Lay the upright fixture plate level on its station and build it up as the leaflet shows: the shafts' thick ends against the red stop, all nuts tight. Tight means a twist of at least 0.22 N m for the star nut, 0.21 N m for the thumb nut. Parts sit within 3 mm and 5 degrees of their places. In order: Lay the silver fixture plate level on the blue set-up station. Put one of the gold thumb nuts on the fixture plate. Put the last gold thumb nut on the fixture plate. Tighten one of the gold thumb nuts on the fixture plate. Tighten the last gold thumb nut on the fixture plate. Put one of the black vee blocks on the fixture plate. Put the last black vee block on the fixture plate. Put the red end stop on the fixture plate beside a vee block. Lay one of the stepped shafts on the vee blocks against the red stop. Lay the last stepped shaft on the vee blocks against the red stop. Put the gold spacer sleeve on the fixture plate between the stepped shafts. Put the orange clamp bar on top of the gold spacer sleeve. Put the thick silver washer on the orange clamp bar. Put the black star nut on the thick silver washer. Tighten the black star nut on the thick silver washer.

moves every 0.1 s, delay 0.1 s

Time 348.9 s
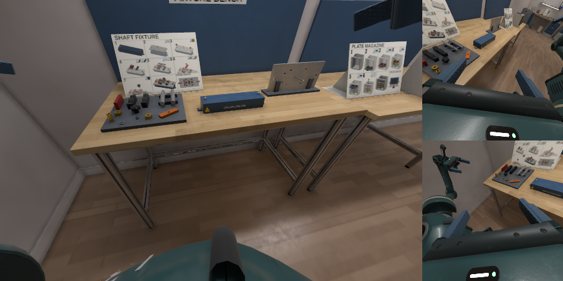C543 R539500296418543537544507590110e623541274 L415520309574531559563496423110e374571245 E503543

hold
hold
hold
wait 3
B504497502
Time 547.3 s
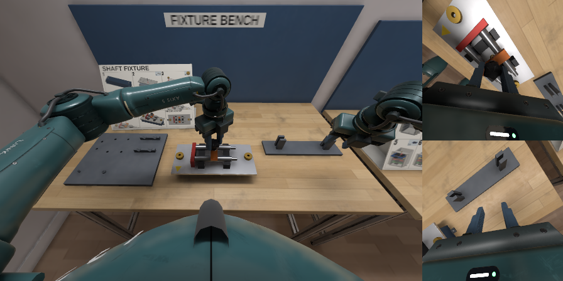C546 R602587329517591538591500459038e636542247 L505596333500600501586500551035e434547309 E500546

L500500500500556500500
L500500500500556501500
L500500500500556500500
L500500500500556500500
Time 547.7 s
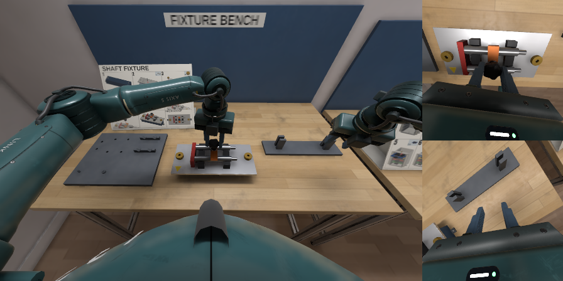C546 R602587329517591538591500459038e635542247 L505596333500600501595500470035e433545309 E500546

L500500500500556501500
L500500500500556501500
L500500500500556500500
L500500500500556500500
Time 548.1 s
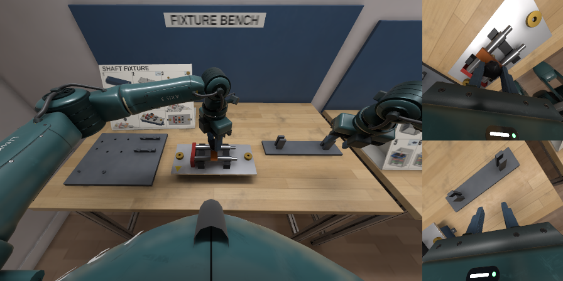C546 R602587329517591538591500459038e635542247 L505596333500600500541500409035e433544309 E500546

L499500500501556501500
L500500500501556500500
L500500501500555500500
L500500501501555500500
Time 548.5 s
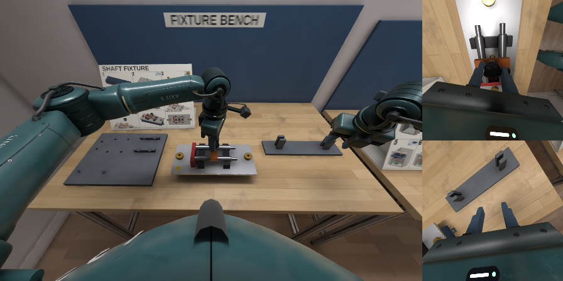C546 R602587329517591538591500459038e635542247 L505596333500600500460500409035e433543309 E500546

L500500501501556500500
L500500501501556500500
L500500501501556500500
L500500501501556500500
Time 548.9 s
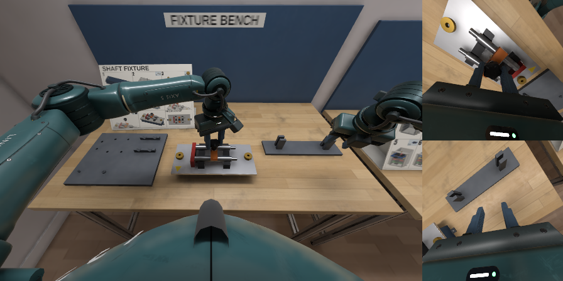C546 R602587329517591538591500459038e635542247 L505596333500600500405500468035e433543309 E500546

L500500501501556500500
L500500501500556500500
L501500501500555500500
L501500501500552500500
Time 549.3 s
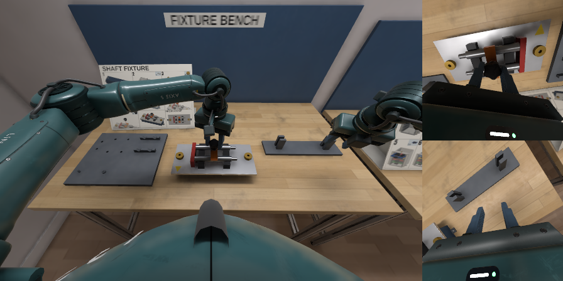C546 R602587329517591538591500459038e635542247 L505596333500600500413500550035e433542309 E500546

L501500501500533500500
L501500501500512500500
hold
hold
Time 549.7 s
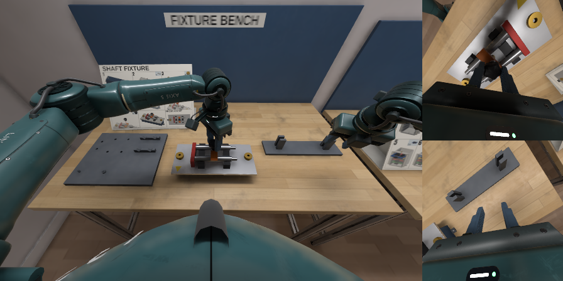C546 R602587329517591538591500459038e636542247 L505596333500600500447500585035e434542309 E500546

L500500500500500500500
hold
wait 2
L501500501500501500514
L501500501500498500513
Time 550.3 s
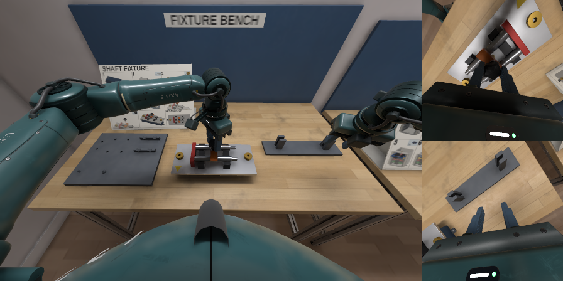C546 R602587329517591538591500459038e635542247 L505596333500600500448500585035e433542309 E500546

L501500500500478500500
L500500500500456500500
L500500500500446500500
L500500500500444500500
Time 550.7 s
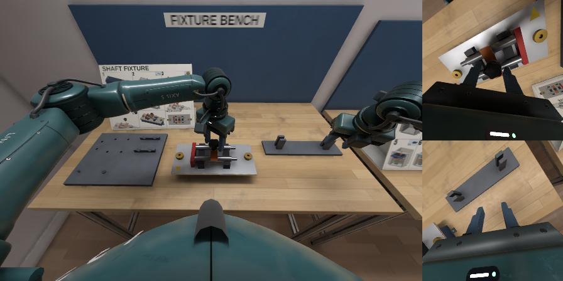C546 R602587329517591538591500459038e635542247 L505596333500600500423499564048e434542309 E500546

L500500500500444500500
L499500500500444500500
L499500500500444500500
L500500500500445500500
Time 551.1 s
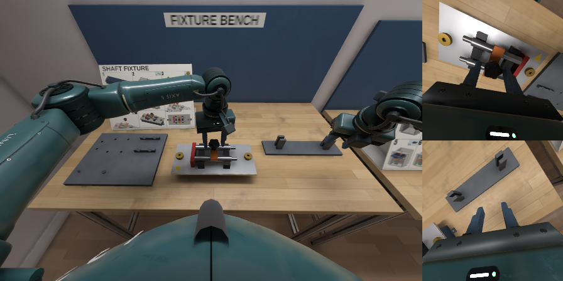C546 R602587329517591538591500459038e635542247 L505596333500600500403500476048e434542309 E500546

L500500500501445500500
L500500500501444500500
L500500499500444499500
L500501499500444499500
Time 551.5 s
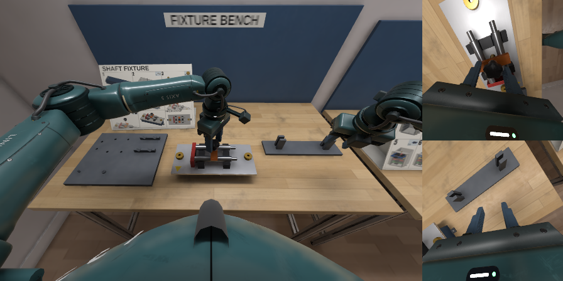C546 R602587329517591538591500459038e635542247 L505596333499600501444500417048e433543309 E500546

L500501500500444500500
L500500500500444500500
L500500500500445500500
L500500500500445500500
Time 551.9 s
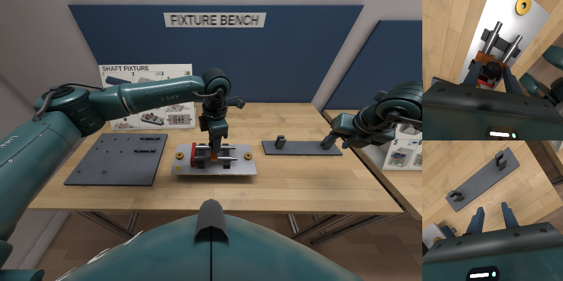C546 R602587329517591538591500459038e635542247 L505596333500600501534501406048e433544309 E500546

L500500500500444500500
L500500500500444500500
L500500500500444500500e499507499
L500500500500444500500
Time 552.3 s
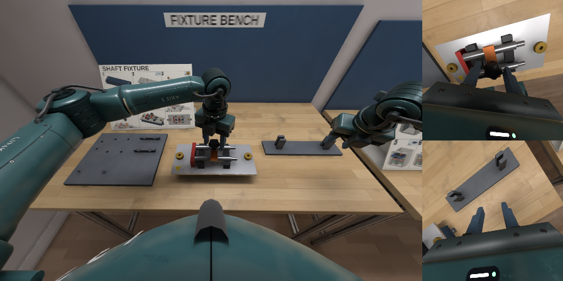C546 R602587329517591538591500459038e635542247 L505596333500600500593500462048e433545309 E500546

L500500500500444500500
L500500500500445500500
L500500500500445500500
L500500500500448500460
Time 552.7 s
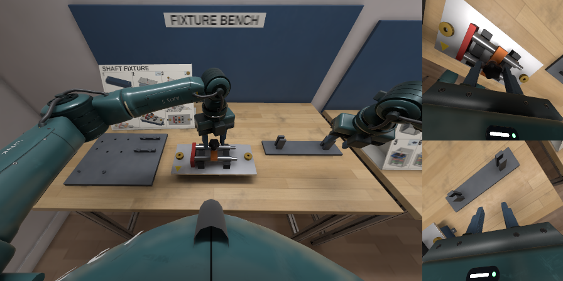C546 R602587329517591538591500459038e635542247 L505596333500600500590500543048e434547309 E500546

L501500500500466500460
L501500500500490500460
L500500500500520500462
L500500500500544500500
